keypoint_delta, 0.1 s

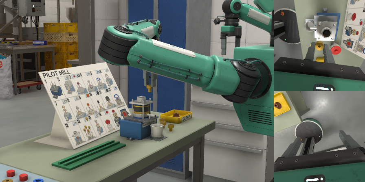R 440 136 1860, 1 100 0, 69 -1 72, 110. L 51 233 1515, 1 100 0, -73 1 68, 24. Camera 440, 0 17 99, 100 0 0

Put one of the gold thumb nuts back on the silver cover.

R500500501 L499508500517500484483500516
